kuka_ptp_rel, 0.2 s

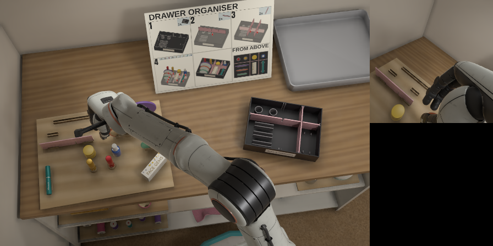R joints -23 22 101 -16 28 27, 658 280 134, -10 18 -98, 99 1 -11, 16, tips 21 48 176, 34 85 178, 9 85 178, -14 57 94, -31 56 85. Torso joints 490. Base. Camera 55 246 1391, 38 -15 -91, -39 -92 -1

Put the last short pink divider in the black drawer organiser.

PTP_REL {A1 -4.88, A2 4.98, A3 -6.87, A4 -11.97, A5 3.40, A6 17.07}
